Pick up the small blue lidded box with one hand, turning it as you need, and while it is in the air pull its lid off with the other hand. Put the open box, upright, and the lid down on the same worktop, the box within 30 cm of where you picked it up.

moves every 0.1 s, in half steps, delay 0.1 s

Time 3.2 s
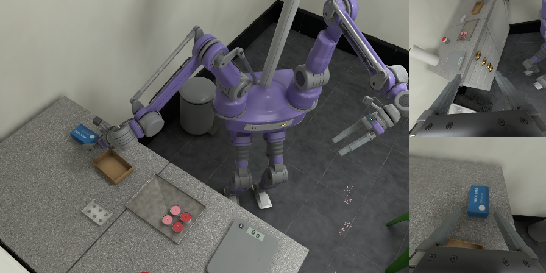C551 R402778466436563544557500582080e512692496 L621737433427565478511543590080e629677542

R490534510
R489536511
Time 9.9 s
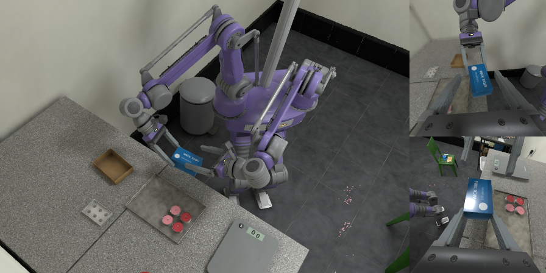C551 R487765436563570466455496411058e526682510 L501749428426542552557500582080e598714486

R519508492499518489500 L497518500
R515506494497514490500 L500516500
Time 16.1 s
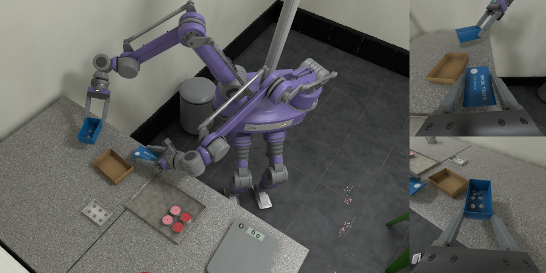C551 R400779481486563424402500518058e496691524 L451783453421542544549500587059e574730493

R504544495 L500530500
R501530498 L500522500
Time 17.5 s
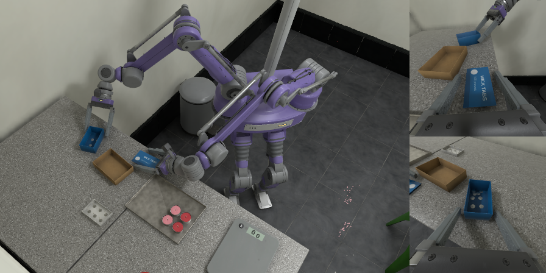C551 R401789480484563424402500521080e492694523 L451789453420542544548501588080e574732492

R504458521 L521464489
R506450525 L527456485
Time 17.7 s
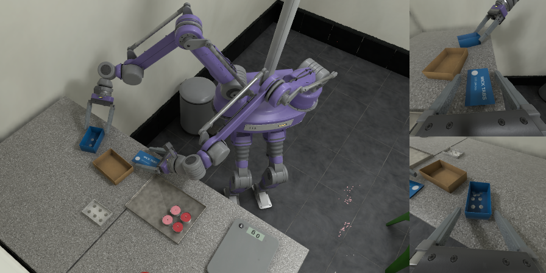C551 R401785482484563424402500521080e494692524 L452786452420542544548501588080e575730492

R506444528 L531454483
R505448529 L532458482
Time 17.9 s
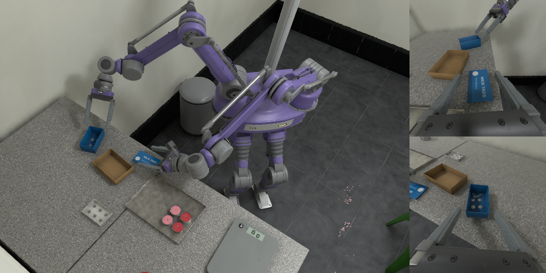C551 R402780485484563425402500521080e497690524 L455782450420542544548501588080e577727492

R506456528 L529464485
R506466522 L521472489
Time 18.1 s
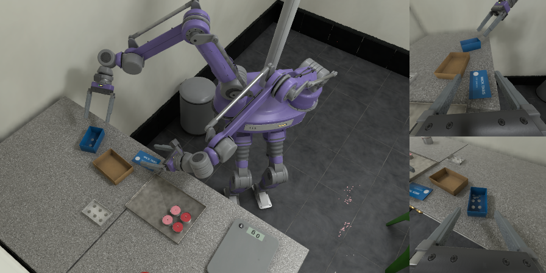C551 R402774488483563425402500521080e500688526 L459777448420542544548501588080e579724492

R503476515 L516478492
R501488508 L509488495
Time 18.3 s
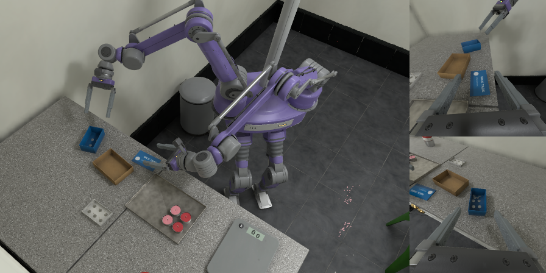C551 R403770490483563425402500521080e503687526 L461774447420542544548501588080e581722492

R500496503
hold
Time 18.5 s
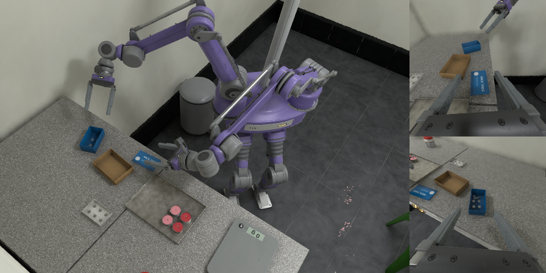C551 R403769491483563424402500521080e504686527 L463772446420542544548501588080e582721492

hold
hold
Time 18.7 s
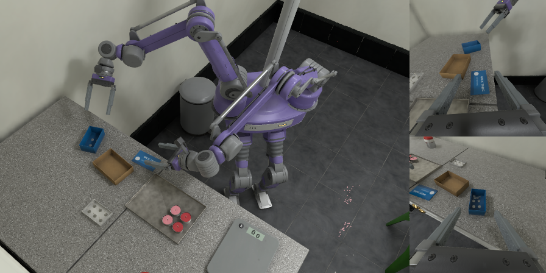C551 R403768491483563424402500521080e504686527 L463772446420542544548501588080e582721492

hold
hold
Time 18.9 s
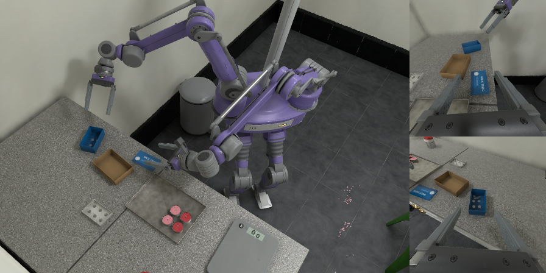C551 R403768491483563424402500521080e504686527 L463772446420542544548501588080e582721492

hold
hold
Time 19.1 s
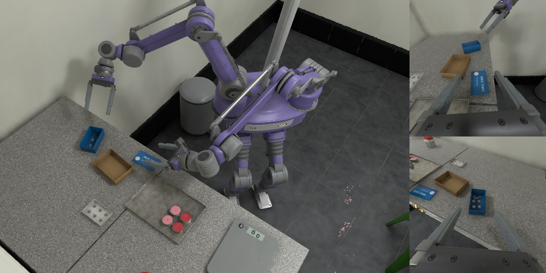C551 R403768491483563424402500521080e504686527 L463772446420542544548501588080e582721492

hold
hold
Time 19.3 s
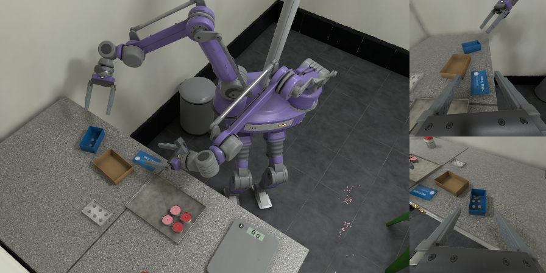C551 R403768491483563424402500521080e504686527 L462772446420542544548501588080e582721492

done
